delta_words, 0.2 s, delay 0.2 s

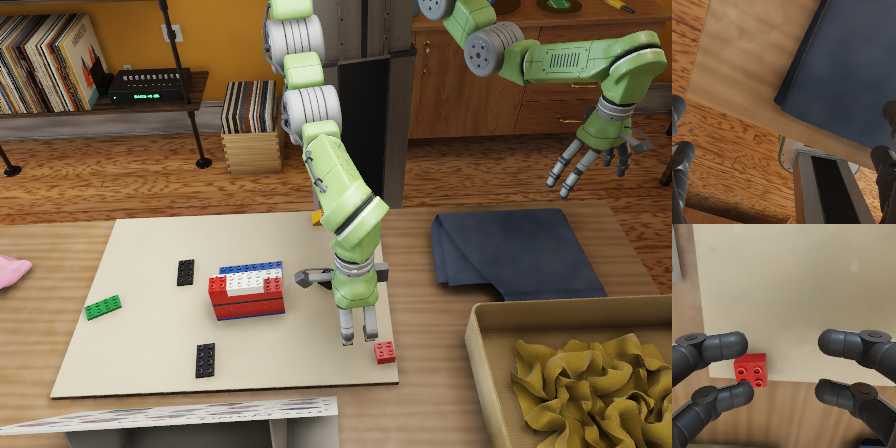R 12 742 514, -1 100 1, -13 -1 99, 41, tips 18 -29 130, 18 28 130, -18 28 130, -18 -28 130. L 486 681 806, 0 100 0, -91 0 -42, 126, tips 18 74 147, 18 -74 147, -18 -74 147, -18 74 147. Base. Camera 824, -2 71 71, 100 2 0

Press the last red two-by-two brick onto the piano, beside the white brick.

R right 66 down 21 near 25 tipnear 1 close 1i500500500m500500500r500500500 L right 1 down 1 tipaway 0 B500500500
